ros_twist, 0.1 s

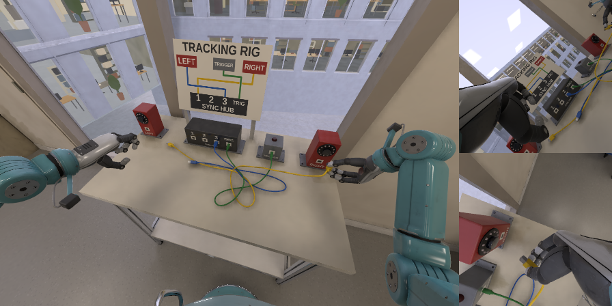R 477 -348 139, 55 67 -50, -27 -42 -87, 9, tips 15 34 124, 23 59 125, 6 58 125. L 467 291 218, 52 -24 -82, -66 50 -56, 16, tips 17 -25 107, 17 -68 108, 6 -43 74. Base. Head 0 46. Camera 130 0 571, 70 0 -72, 0 -100 0

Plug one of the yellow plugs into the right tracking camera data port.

right_twist: {linear: {x: 0.000, y: 0.000, z: 0.000}, angular: {x: 0.00, y: 0.00, z: 0.00}}
right_gripper: {position: 0.000}
right_thumb: {thumb_x: 0.000, thumb_y: 0.000, thumb_z: 0.000}
right_index: {index_x: 0.000, index_y: 0.000, index_z: 0.000}
right_middle: {middle_x: 0.000, middle_y: 0.000, middle_z: 0.000}
left_twist: {linear: {x: 0.000, y: 0.000, z: 0.000}, angular: {x: 0.00, y: 0.00, z: 0.00}}
left_gripper: {position: 0.016}
left_thumb: {thumb_x: 0.000, thumb_y: 0.000, thumb_z: 0.000}
left_index: {index_x: 0.000, index_y: 0.000, index_z: 0.000}
left_middle: {middle_x: 0.000, middle_y: 0.000, middle_z: 0.000}
cmd_vel: {linear: {x: -0.042, y: -0.185}, angular: {z: 0.18}}
head: {pan: 0.00, tilt: 0.00}
